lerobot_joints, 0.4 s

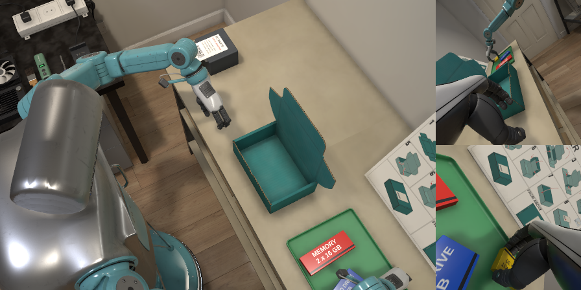R joints 54 41 -37 57 47 -50 -7, 645 -445 23, 2 -17 -98, 99 12 0, 39, tips 15 20 124, 20 74 125, 4 75 125. L joints 38 45 -28 109 82 -75 -38, 459 186 113, 3 -10 -99, -28 95 -11, 48, tips 15 -16 124, 21 -78 125, 4 -78 125. Torso joints 280. Base. Camera 232 -436 1209, 16 43 -89, 89 -44 -6
{"right_j1.pos": 54.3, "right_j2.pos": 40.6, "right_j3.pos": -37.2, "right_j4.pos": 56.7, "right_j5.pos": 46.7, "right_j6.pos": -49.9, "right_j7.pos": -6.5, "right_grip.pos": 41, "right_thumb_x.pos": 15.5, "right_thumb_y.pos": 20.3, "right_thumb_z.pos": 124.3, "right_index_x.pos": 20.3, "right_index_y.pos": 73.8, "right_index_z.pos": 125.1, "right_middle_x.pos": 3.7, "right_middle_y.pos": 75.0, "right_middle_z.pos": 125.3, "left_j1.pos": 38.3, "left_j2.pos": 45.1, "left_j3.pos": -28.2, "left_j4.pos": 108.6, "left_j5.pos": 81.7, "left_j6.pos": -75.0, "left_j7.pos": -37.5, "left_grip.pos": 50, "left_thumb_x.pos": 14.8, "left_thumb_y.pos": -15.7, "left_thumb_z.pos": 124.4, "left_index_x.pos": 21.0, "left_index_y.pos": -78.3, "left_index_z.pos": 125.1, "left_middle_x.pos": 4.4, "left_middle_y.pos": -78.4, "left_middle_z.pos": 125.0, "t1.pos": 280.4, "forward.pos": 0.0, "left.pos": 0.0, "turn_left.pos": 0.0}

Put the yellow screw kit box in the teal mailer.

{"right_j1.pos": 52.5, "right_j2.pos": 45.7, "right_j3.pos": -36.2, "right_j4.pos": 76.9, "right_j5.pos": 42.1, "right_j6.pos": -62.4, "right_j7.pos": 7.2, "right_grip.pos": 26, "right_thumb_x.pos": 15.5, "right_thumb_y.pos": 31.8, "right_thumb_z.pos": 122.3, "right_index_x.pos": 20.5, "right_index_y.pos": 65.8, "right_index_z.pos": 124.1, "right_middle_x.pos": 4.0, "right_middle_y.pos": 68.5, "right_middle_z.pos": 123.9, "left_j1.pos": 38.3, "left_j2.pos": 45.1, "left_j3.pos": -28.2, "left_j4.pos": 108.6, "left_j5.pos": 81.7, "left_j6.pos": -75.0, "left_j7.pos": -37.6, "left_grip.pos": 50, "left_thumb_x.pos": 14.9, "left_thumb_y.pos": -15.6, "left_thumb_z.pos": 124.5, "left_index_x.pos": 20.4, "left_index_y.pos": -79.2, "left_index_z.pos": 125.7, "left_middle_x.pos": 4.4, "left_middle_y.pos": -79.0, "left_middle_z.pos": 125.7, "t1.pos": 280.5, "forward.pos": 0.0, "left.pos": 0.1, "turn_left.pos": 0.0}
